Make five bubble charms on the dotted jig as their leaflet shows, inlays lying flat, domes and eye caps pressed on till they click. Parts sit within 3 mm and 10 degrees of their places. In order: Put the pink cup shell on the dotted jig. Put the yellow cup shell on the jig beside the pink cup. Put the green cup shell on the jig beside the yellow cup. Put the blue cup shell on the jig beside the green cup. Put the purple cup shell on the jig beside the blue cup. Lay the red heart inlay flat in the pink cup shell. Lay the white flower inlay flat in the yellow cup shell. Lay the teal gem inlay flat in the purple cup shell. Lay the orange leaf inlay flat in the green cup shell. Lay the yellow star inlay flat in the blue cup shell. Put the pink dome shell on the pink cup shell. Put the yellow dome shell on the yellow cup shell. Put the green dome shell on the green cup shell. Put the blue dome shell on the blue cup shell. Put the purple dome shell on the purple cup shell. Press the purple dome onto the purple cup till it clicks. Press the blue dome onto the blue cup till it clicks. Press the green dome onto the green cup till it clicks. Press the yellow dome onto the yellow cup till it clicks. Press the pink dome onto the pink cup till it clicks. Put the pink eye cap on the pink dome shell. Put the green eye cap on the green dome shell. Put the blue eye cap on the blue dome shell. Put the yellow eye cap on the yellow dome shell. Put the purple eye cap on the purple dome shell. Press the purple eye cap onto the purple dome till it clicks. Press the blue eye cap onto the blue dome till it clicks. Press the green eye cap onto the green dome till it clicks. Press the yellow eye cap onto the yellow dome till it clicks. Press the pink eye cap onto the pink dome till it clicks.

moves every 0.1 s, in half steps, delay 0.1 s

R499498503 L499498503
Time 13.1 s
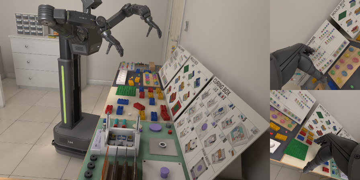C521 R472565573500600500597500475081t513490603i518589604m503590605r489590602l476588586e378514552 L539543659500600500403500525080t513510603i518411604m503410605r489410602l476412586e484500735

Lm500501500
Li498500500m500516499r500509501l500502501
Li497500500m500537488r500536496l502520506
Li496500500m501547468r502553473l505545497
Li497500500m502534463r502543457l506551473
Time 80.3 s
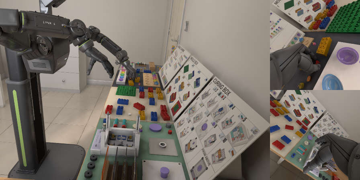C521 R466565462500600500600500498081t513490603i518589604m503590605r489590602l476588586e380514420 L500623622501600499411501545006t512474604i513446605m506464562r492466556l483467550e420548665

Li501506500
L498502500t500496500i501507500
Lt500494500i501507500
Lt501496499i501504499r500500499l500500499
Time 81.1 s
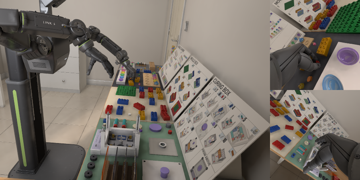C521 R466565462500600500600500498081t513490603i518589604m503590605r489590602l476588586e380514420 L500623622501600499411501545002t513472605i513450606m506464561r492466554l483467549e420548664

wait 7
L498500500
L498498500
L498494500
L498490500
L498478500
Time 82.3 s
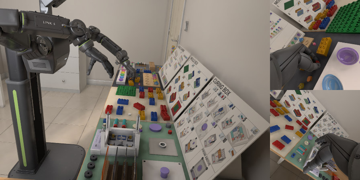C521 R466565462500600500600500498081t513490603i518589604m503590605r489590602l476588586e380514420 L500623622500600500411500545002t513472605i513450606m506464560r492466554l483467548e420548665

L498464500
L495440507500506500500
L492420517500514500500
L482408545500524500500
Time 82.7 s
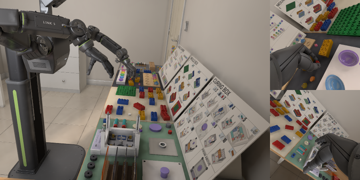C521 R466565462500600500600500498081t513490603i518589604m503590605r489590602l476588586e380514420 L500619623500600500411501545002t513472605i513450606m506464560r492466554l483467548e418547665

L472410573500530500500
L464426602500536500500
L458448621500538500500
L454468632500538500500
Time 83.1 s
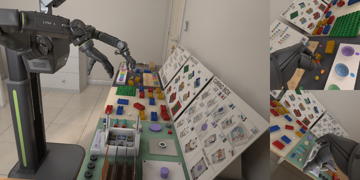C521 R466565462500600500600500498081t513490603i518589604m503590605r489590602l476588586e380514420 L497606631500600500418500557002t513472605i513450606m506464560r492466554l483467548e410546668

L453484636500538500500
L451494638500536500500
L451502638500536500500
L455508627500534500500t499497499m500500499r500500499
